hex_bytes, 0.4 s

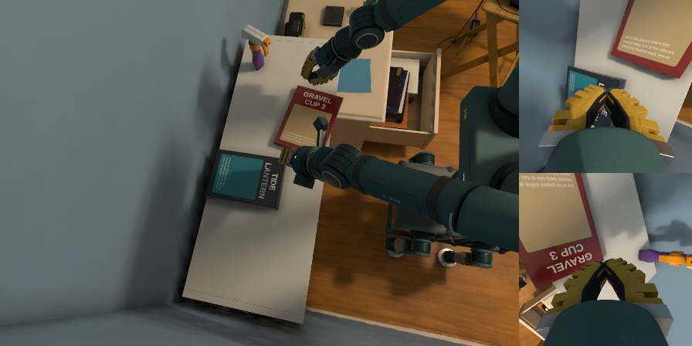R 37 757 528, -59 81 1, -73 -55 40, 0. L -26 756 294, -54 74 39, 77 63 -13, 0. Camera 848, -12 94 32, 99 13 0

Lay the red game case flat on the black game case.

62F6FC8438487CA858FFF8E997E897838825848FC1
